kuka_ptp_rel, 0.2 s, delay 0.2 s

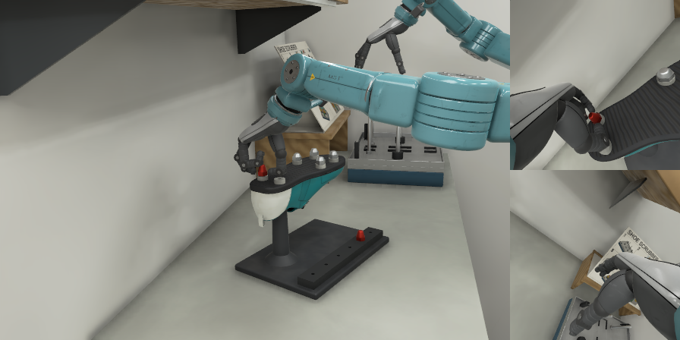R joints 118 42 -72 99 78 -98 55, 533 -196 353, 0 0 -100, 100 0 0, 96, tips 15 -12 123, 21 106 124, 4 106 125. L joints 110 55 -94 86 76 -65 36, 623 340 195, -1 0 -100, -100 -2 1, 14, tips 17 -26 106, 17 -67 107, 6 -43 69. Torso joints 276. Base. Camera 196 1125 470, 47 -84 -28, -88 -48 -5

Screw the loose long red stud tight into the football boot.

R: PTP_REL {A1 0.09, A2 -0.08, A3 0.02, A4 0.01, A5 0.03, A6 -0.09, A7 0.07}
L: PTP_REL {A1 0.59, A2 -7.65, A3 -2.06, A4 -5.97, A5 -1.43, A6 -13.30, A7 21.66}
L: GRIP(8.4)
L: SET_thumb({thumb_x 0.1, thumb_y -5.1, thumb_z 0.0})
L: SET_index({index_x 0.3, index_y 4.1, index_z 1.1})
L: SET_middle({middle_x 0.0, middle_y 0.1, middle_z 0.9})
